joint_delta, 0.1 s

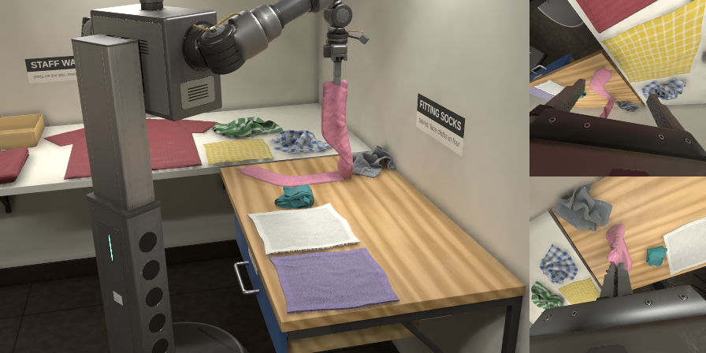R joints 117 21 -121 85 -72 27 16, 590 -224 1147, -1 0 -100, -70 -72 1, 3. L joints 73 70 -88 119 -49 5 62, 442 298 1005, 16 -55 -82, 96 27 0, 109. Torso joints 844. Base. Camera -990 -1459 1608, 66 66 -37, 70 -72 -3

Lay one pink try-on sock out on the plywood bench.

R485507509542516467510497 L500500500500500500500500
